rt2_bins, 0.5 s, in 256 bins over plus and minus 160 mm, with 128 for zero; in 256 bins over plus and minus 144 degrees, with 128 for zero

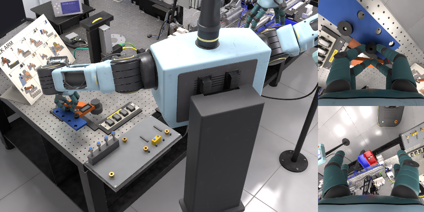R 290 -347 497, 0 0 -100, 0 100 0, 112, tips 19 -66 131, 19 66 131, -19 66 131, -19 -66 131. L 506 424 115, 0 0 -100, 36 93 0, 18, tips 19 17 131, 19 -17 131, -19 -6 127, -19 6 127. Base. Camera -758 396 1180, 71 -22 -67, -30 -95 0

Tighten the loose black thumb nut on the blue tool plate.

0 128 128 128 128 128 128 0 128 128 128 128 128 128 128 128 128 128 128 128 114 121 128 128 128 74 249 128 128 128 128 128 128 128 128 128 128 128 128 128 128 128
